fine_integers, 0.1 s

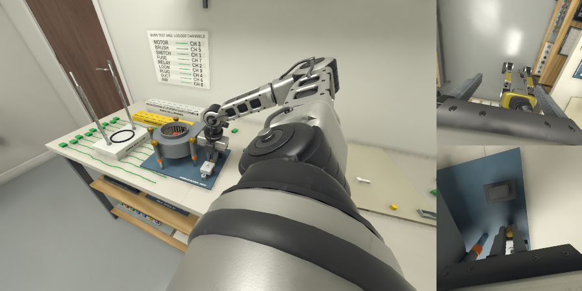R 291 -502 49, 7 0 -100, -99 -8 -7, 14. L 297 167 442, 0 0 -100, 0 -100 0, 110. Base. Head -66 38. Camera 73 -76 494, 32 -72 -61, -91 -41 0
29063,-50159,4859,-22777,20926,-895,1393,29718,16730,44190,31374,14,38,11000,0,0,0,-11531,6621

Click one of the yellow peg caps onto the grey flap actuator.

29119,-50036,4059,-22798,20872,-775,0,29946,16436,44231,31407,9,2,11000,-17,3,0,-11519,6618
